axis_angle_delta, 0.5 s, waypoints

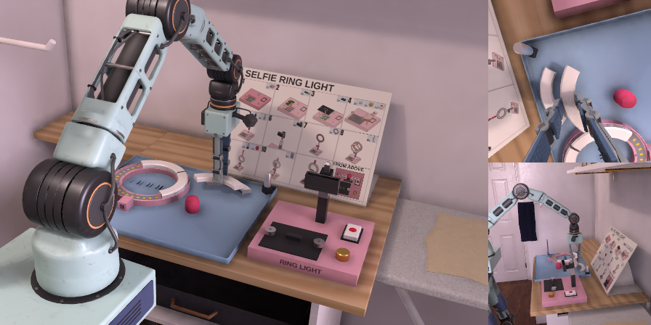R 612 22 66, 0 0 -100, -100 -9 0, 27. Base. Camera -559 -526 754, 82 34 -45, 41 -91 5

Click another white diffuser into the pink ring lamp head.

position: -2.7 11.3 0.7; rotation: 0.00 0.00 1.00 37.3; gripper: 0.0
base: 0.0 0.0 0.0
